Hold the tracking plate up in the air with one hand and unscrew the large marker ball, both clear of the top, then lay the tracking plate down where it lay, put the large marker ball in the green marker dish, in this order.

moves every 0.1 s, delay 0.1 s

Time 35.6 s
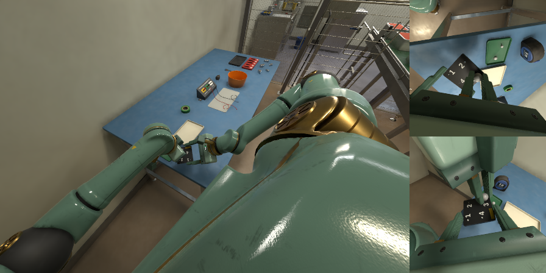C551 R482627329421559514485458590070e582554340 L473624332508590542427477565017e429575248

L501500500496446475500
L501500500496446476500
L500500500497446476500
L500500500497446475500
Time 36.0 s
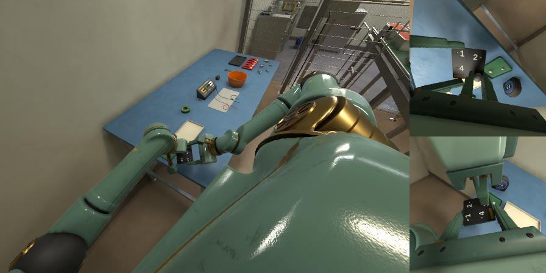C551 R482627329421559514486459590070e582555340 L473625332508590542403516483017e434582245

L500500500496446475500
L500500500496450477500e512511496
L500500500498468485500
L500500499500488495511
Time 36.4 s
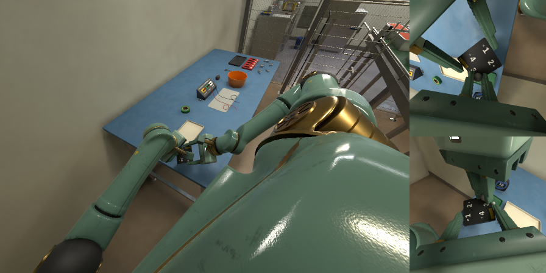C551 R482627329421559514485459590070e582554340 L473624332508590542441538429017e438586244

hold
L500500500500500500500
L500500500
L500500500500504502500
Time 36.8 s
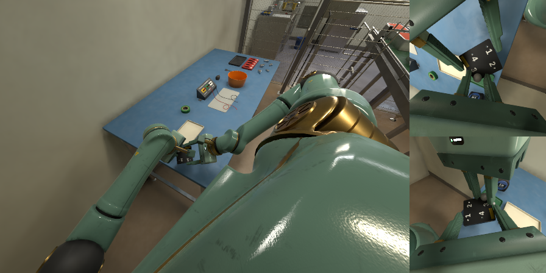C551 R482627329421559514485459590070e582554340 L473625332508590542445539426028e439587244

L500500499502522510500
L500499500503542519500
L500499500504552524500
L500499500504553525500
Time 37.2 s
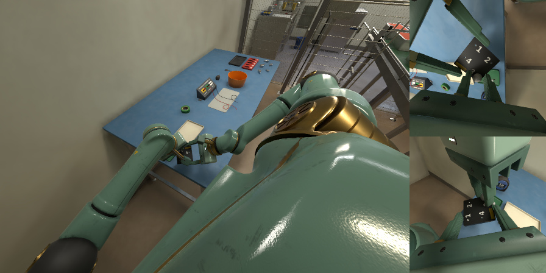C551 R482627329421559514485459590070e582554340 L473625333508590542414528457028e437585244

L500499499504553525500
L500499499504554525500
L500500500504554525500
L500499500504554525500
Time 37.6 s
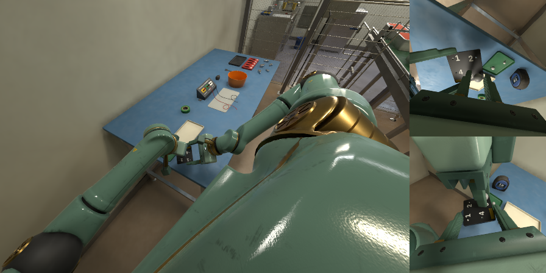C551 R482627329421559514485459590070e582554340 L473625332508590543410488542028e431578247

L500499500504554525500
L500499500504553525500
L500500499504553525500
L500499499504554525500
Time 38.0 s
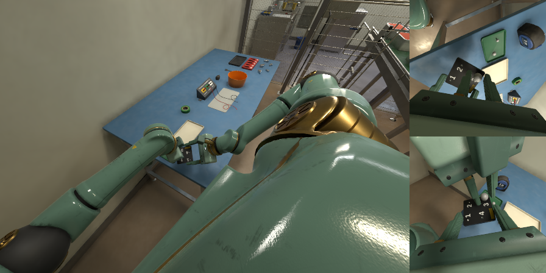C551 R482627329421559514485459590070e582554340 L473625333508590543464463586028e429574248

L500499500504554525500
L500499500504553525500
L500499499504553525500
L500499500504554525500
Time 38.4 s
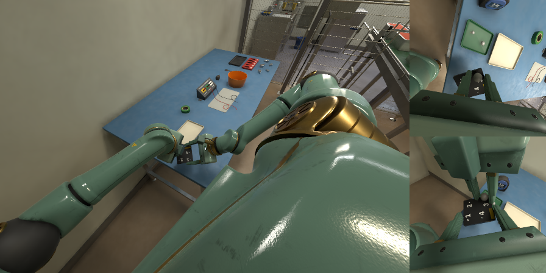C551 R482627329421559514485459590070e582554340 L473625332508590542557461572028e426568250

L500500500504554525500e497486504
L500500500504554525500
L500499499504554525500
L500499499505553525500
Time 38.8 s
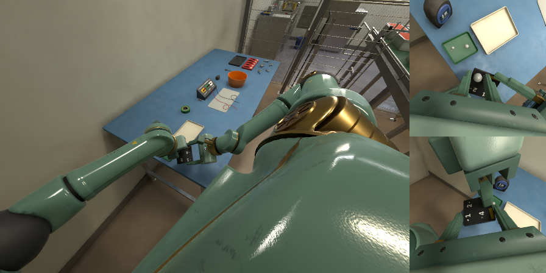C551 R482627329421559514485459590070e582554340 L473625332508590542598485514028e426564252

L500499500505554525500
L500499500504550524500
L500499500502532515500
L500500499501512505472
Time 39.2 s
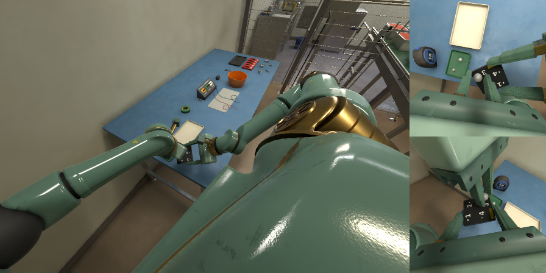C551 R482627329421559514485459590070e582554340 L473625332508590542579520442028e425560253

hold
hold
hold
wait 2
L500499500498478490500
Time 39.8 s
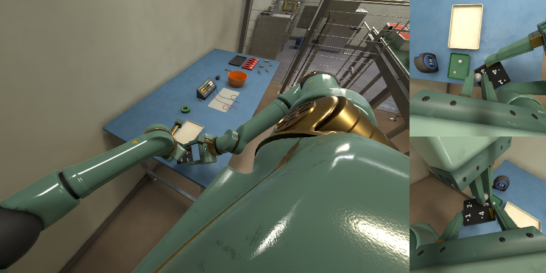C551 R482627329421559514485459590070e582554340 L473625332508590543578521441017e425560253

L500499500496456480500
L500500499496447475500
L500500499496447475500
L500500499496447475500
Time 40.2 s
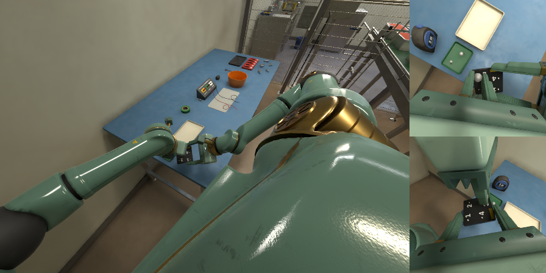C551 R482627329421559514485459590070e582554340 L473625332508590542599498487017e425562252

L500499500496447475500
L500499500496446475500
L501500499496446474500
L501500499497446475500
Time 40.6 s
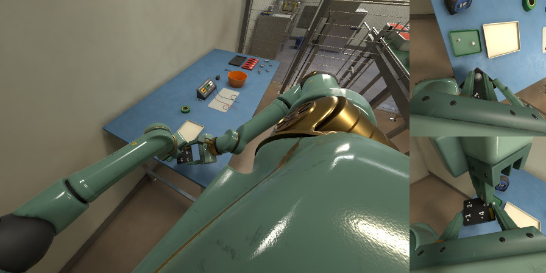C551 R482627329421559514485459590070e582554340 L473625332507590542572466560017e426566251

L500500499497446475500e502508497
L500499500496447475500
L500499500496447475500
L501500500497446475500
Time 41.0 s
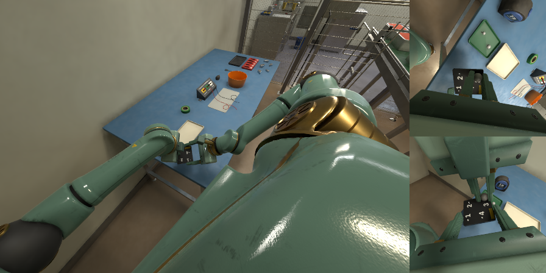C551 R482627329421559514485458590070e582555340 L473625332508591542484460590017e428572249

L501500499497446475500
L501500499497446475500
L500500500497446475500
L500500500497446475500
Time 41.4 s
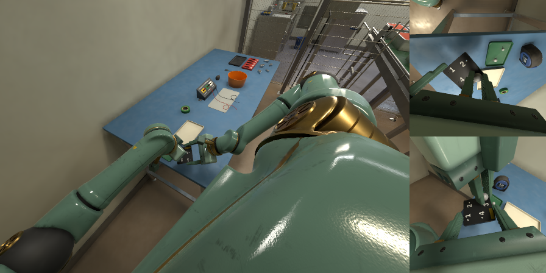C551 R482627329421559514485459590070e582555340 L473625332507590542414484549017e431577247

L500500500496447475500
L500500500496447475500e508512496
L500500499497446475500
L500500499497446475500
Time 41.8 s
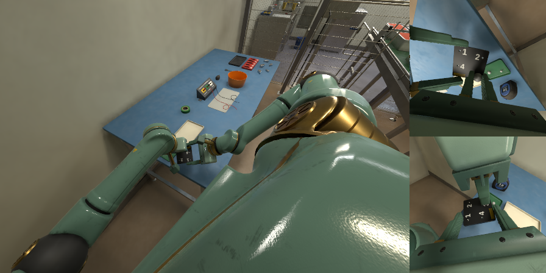C551 R482627329421559514485459590070e582554340 L473625332508590542403517483017e434581246

L501500499496450477500
L501500500497468485500
L500500500499488494511
hold
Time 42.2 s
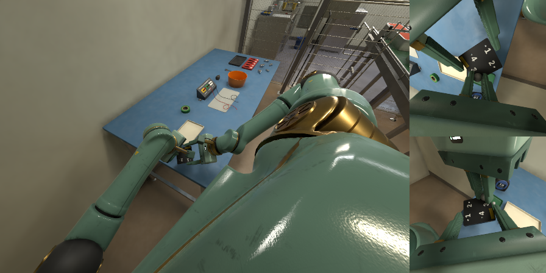C551 R482627329421559514485459590070e582554340 L473624332508590542443539427017e439586244

hold
hold
L501500499501504502500
L501499500502522511500
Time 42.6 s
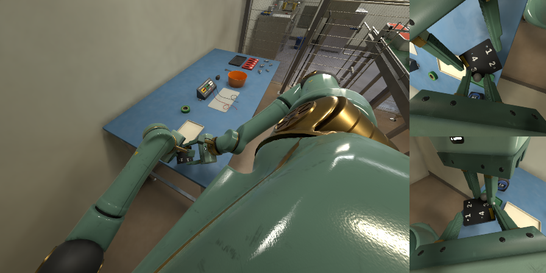C551 R482627329421559514485459590070e582554340 L473624332508590542445539427028e439586244

L500499500503541520500
L499499500504551524500e484484506
L499500500504554525500
L500499499504554525500
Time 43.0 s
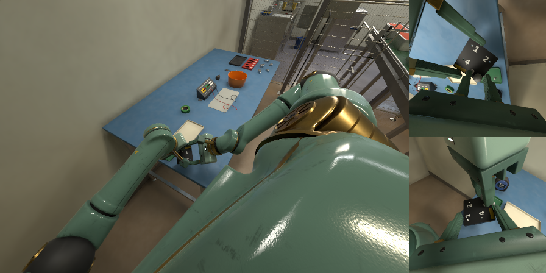C551 R482627329421559514485459590070e582554340 L473625332507590543405520475028e433581246

L500499499503553525500
L500499500503554525500
L500499500504554525500
L500500499504554525500
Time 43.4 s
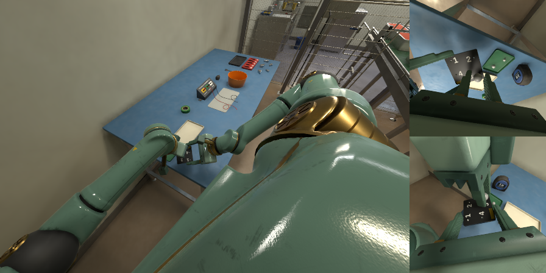C551 R482627329421559514485459590070e582554340 L473625332507590542415483551028e429575248

L500499499504553525500
L500499500504553525500
L500499500504554525500
L500499500504554525500
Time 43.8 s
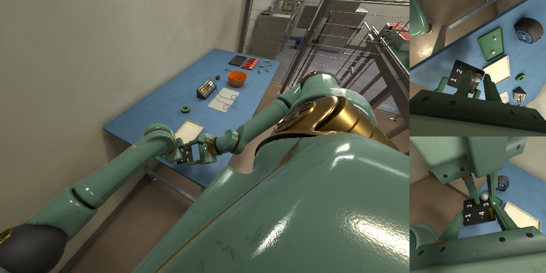C551 R482627329421559514485459590070e582554340 L473625332508590543486459590028e427570249

L500499500504554525500
L500499500504554525500
L501500499504553525500
L500500499504553525500
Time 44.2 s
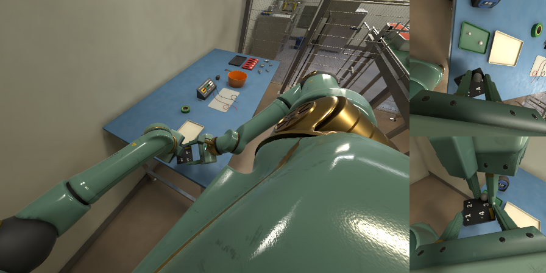C551 R482627329421559514485459590070e582554340 L473625332508590542558461572028e426567251

L500499500504554525500
L500499500504554525500
L500499500504553525500
L500499500504553525500
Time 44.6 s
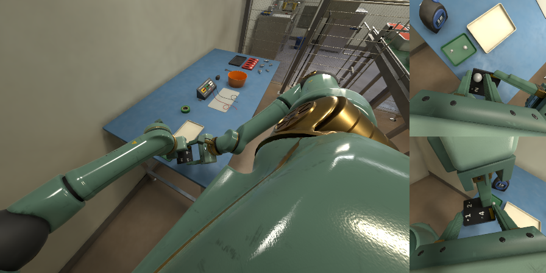C551 R482627329421559514485459590070e582554340 L473625332508590542600494494028e425562252

L500500499504550524500
L500500499503532515500
L500500499501513505472
hold
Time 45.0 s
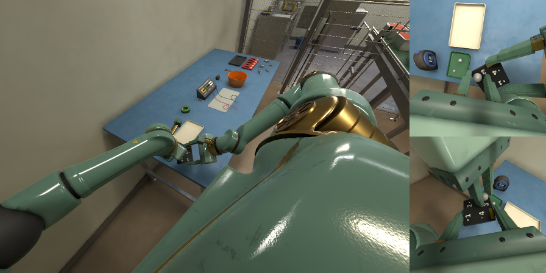C551 R482627329421559514485459590070e582554340 L473625332507590543578521442028e425560253

L500499500
L500499500500499500500
hold
hold
L500500500499478490500
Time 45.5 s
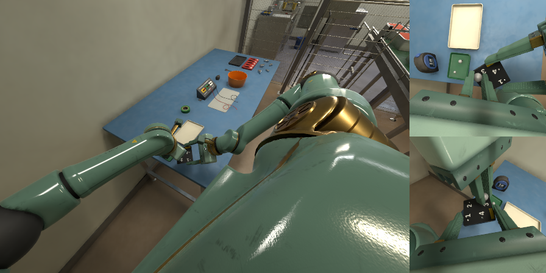C551 R482627329421559514485459590070e582554340 L473625332508590542578521441017e425560253

L500500500497456480500e501504499
L500500499496447475500
L500499499496447475500
L500499500496447475500
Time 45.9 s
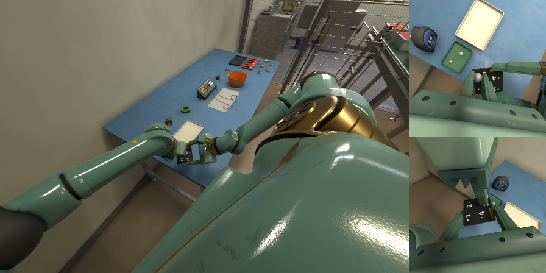C551 R482627329421559514485459590070e582554340 L473625332508590542600493496017e425563252

L500500500496446475500
L500500500496446475500
L500500499496446475500
L500499499496446475500
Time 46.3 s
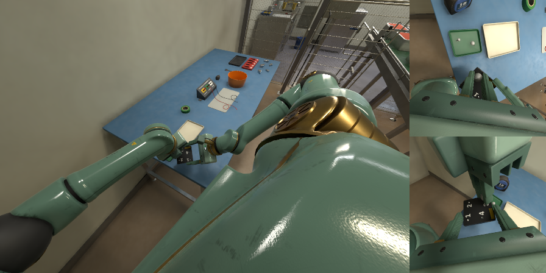C551 R482627329421559514485459590070e582554340 L473625332508590542572465560017e426566251

L500500500496447475500
L500500500496447475500
L500500500496446475500e503509497
L500500499496446475500
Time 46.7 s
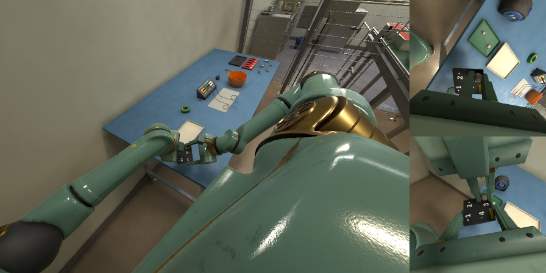C551 R482627329421559514485459590070e582554340 L473625332508590542483459590017e428572249

L500499499496447475500
L501500499496447475500
L501500500496446475500
L500500500496446475500
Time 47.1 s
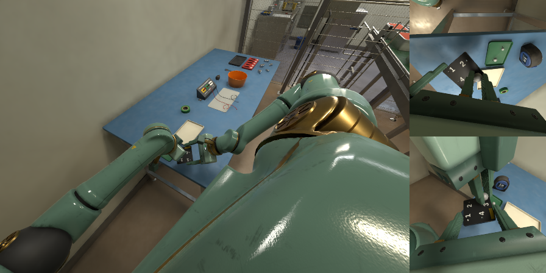C551 R482627328421559514485459590070e582554340 L473624332508590542420480557017e429575248

L500500499497446475500
L500500499497446475500
L500500499496446475500e510512495
L501500500496447475500
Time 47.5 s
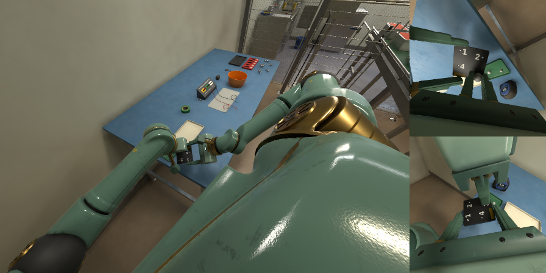C551 R482627328421559514485459590070e582554340 L473624332507590543403516482017e433581246

L501500500497450477500
L500500499498468485500
L500500499499488494511
hold
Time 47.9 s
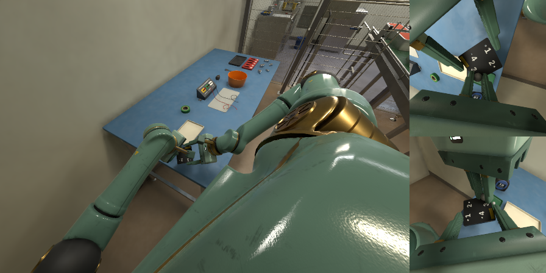C551 R482627328421559514485459590070e582554340 L473624332507590542443539428017e438586244

hold
hold
L500499500501504502500
L500499500502522510500
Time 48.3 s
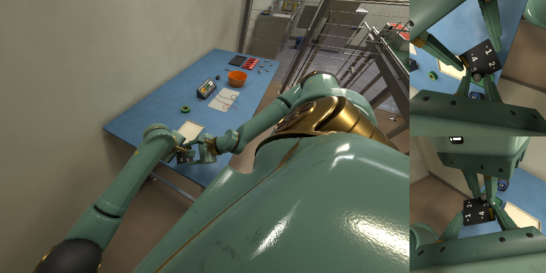C551 R482627329421559514485459590070e582554340 L473625332508590542445539427028e438586244

L500499500503541519500
L500499500504551524500
L500499499504554525500
L500499499504554525500
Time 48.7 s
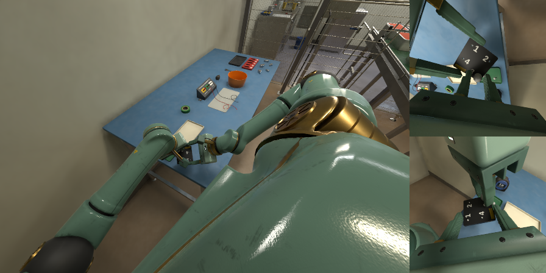C551 R482627329421559514485459590070e582554340 L473624332508590543409524465028e435582245

L500499500504554525500e489483506
L500500500504554525500
L500500500504553525500
L500499499504553525500
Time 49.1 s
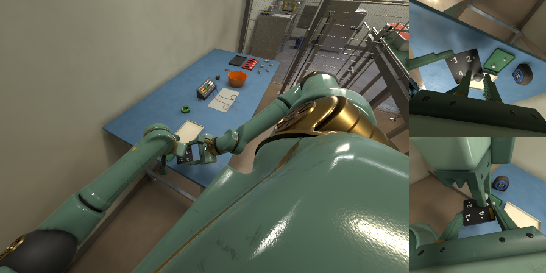C551 R482627329421559514485459590070e582555340 L473625332508590543415483551028e429575248

L500499499504554525500
L500499500504554525500
L500499500504553525500
L500499500504553526500
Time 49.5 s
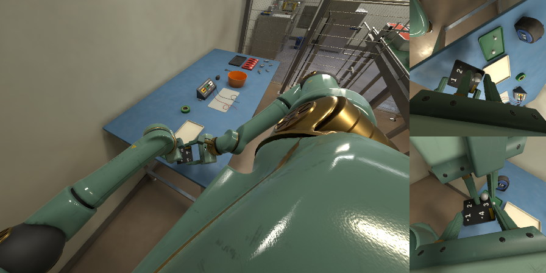C551 R482627329421559514485459590070e582554340 L473625332508590543475461588028e427571249

L500500499504554526500
L500499500504554525500
L500499500504554525500
L500499500504554525500
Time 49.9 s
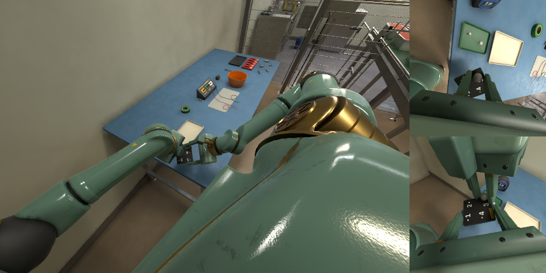C551 R482627329421559514485459590070e582554340 L473625332507590542558461572028e426567251

L500500499504554525500
L501500499504553525500
L500499500504553525500
L500499500504554525500
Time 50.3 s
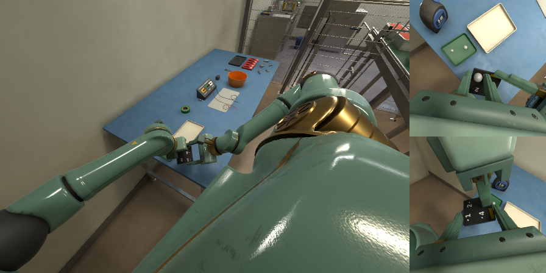C551 R482627329421559514485459590070e582554340 L473625332508590542599490504028e425563252

L500499499504550523500
L500499499503532515500
L499500500501512506472
hold
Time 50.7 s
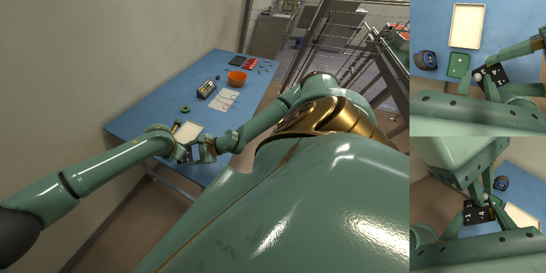C551 R482627329421559514485459590070e582554340 L473625332508590543579520443028e425560253

hold
L500499499
hold
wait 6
L500499499498478489500
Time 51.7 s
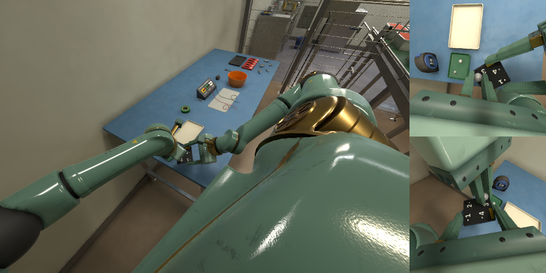C551 R482627329421559514485459590070e582554340 L473625332507590543578521441017e425560253

L500499499497457479500
L500499499496447475500
L500499499496447475500e501506499
L501499500496447475500
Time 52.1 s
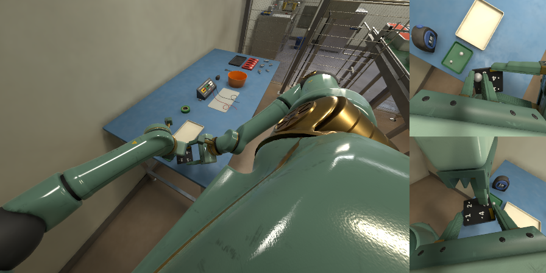C551 R482627329421559514485459590070e582554340 L473625332508590542599498487017e425562252

L501499500496447475500
L500499499496446474500
L500499499497446474500
L500499499497446475500
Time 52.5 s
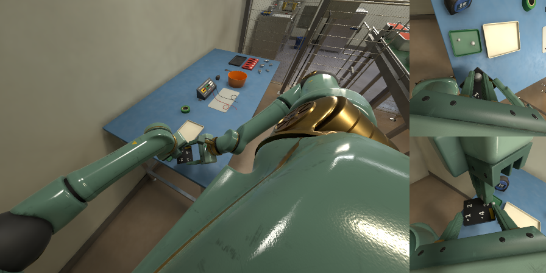C551 R482627329421559514485458590070e582554340 L473624332508590542572466560017e426565251

L500499500496447475500
L501499499496447475500
L501499499497446475500
L500499500497446475500e503510496
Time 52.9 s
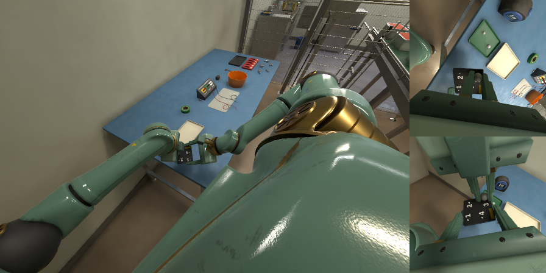C551 R482627329421559514485458590070e582554340 L473624332508591542495459591017e427570250

L500500500497446474500
L500500499497446475500
L500499499496447475500
L500499499496447475500
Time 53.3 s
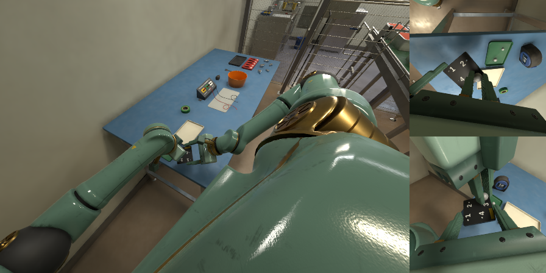C551 R482627329421559514485459590070e582554340 L473624332507590542414484549017e430576247

L501500500496446475500
L501500500496446475500
L500500499497446475500e509512495
L500500499497446475500
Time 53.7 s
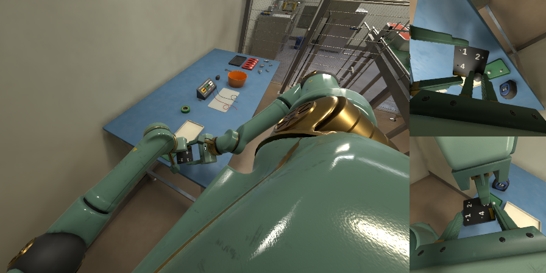C551 R482627329421559514485459590070e582554340 L473624332508590542403516483017e433581246

L500500499496450476500
L500500499497469485500
L500500500499488494511
L500500500500498499500
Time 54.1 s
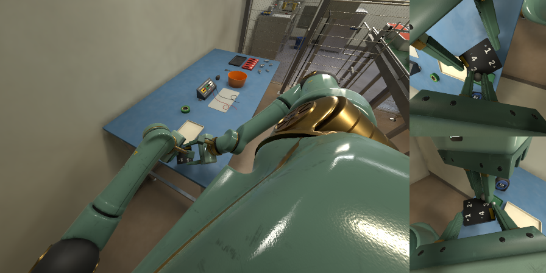C551 R482627329421559514485459590070e582554340 L473624332508590542444539427017e438586244

hold
L501499499
L501499499501504502500
L500499499502522510500
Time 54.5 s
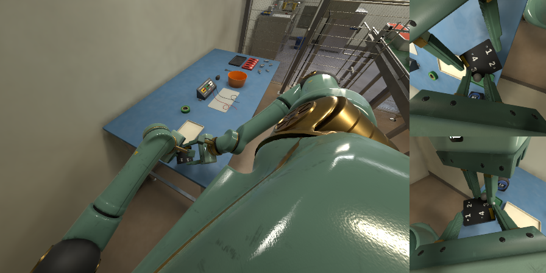C551 R482627329421559514485459590070e582554340 L473624332508590542444539427028e438586244

L499499500503542520500
L500500500504551524500
L500500500504553525500
L500499500504554525500
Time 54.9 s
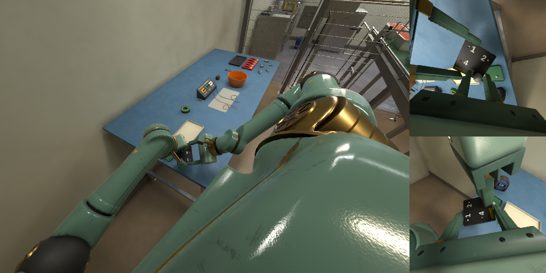C551 R482627329421559514485459590070e582554340 L473624332508590543402516484028e433581246

L500499500504554525500
L500499499503554525500
L500499499504554525500e491484506
L500500500504553525500
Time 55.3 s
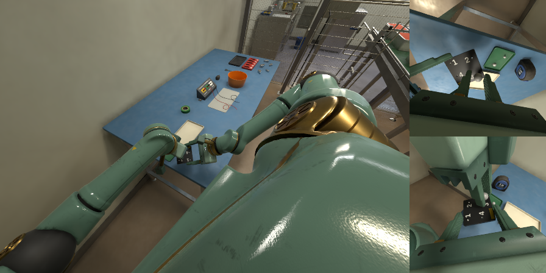C551 R482627329421559514485459590070e582554340 L473624332508590542422479559028e429575248

L500500500504553525500
L500499499504554525500
L500499499504554525500
L500499500504553525500
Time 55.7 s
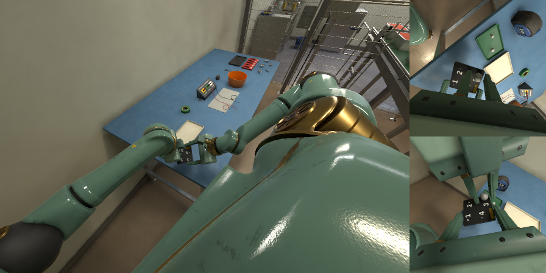C551 R482627329421559514485459590070e582555340 L473624332508590542486459590028e427571249

L500499500504553525500
L500499500504554525500
L500499499504554525500
L500500499504554525500
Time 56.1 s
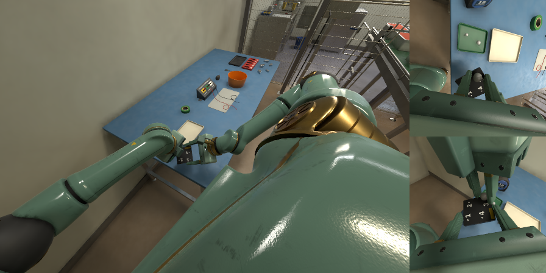C551 R482627329421559514485459590070e582555340 L473624332508590542566464566028e426566251

L500500500505554525500
L500499500505554525500
L500499500504553525500
L500499499504553526500
